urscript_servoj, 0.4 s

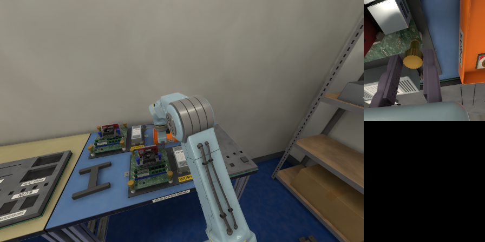R joints -17 30 -9 88 -15 73 82, 589 108 47, 0 0 -100, 100 -9 0, 30. Torso joints 386. Camera 26 160 527, 82 -23 -53, -28 -96 0
servoj([-0.3018, 0.5310, -0.1506, 1.5418, -0.2647, 1.2690, 1.4375])
rq_move(150)
set_torso([0.386])

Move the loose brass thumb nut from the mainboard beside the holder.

servoj([-0.4270, 0.5297, -0.3614, 1.5740, -0.1440, 1.2675, 2.2148])
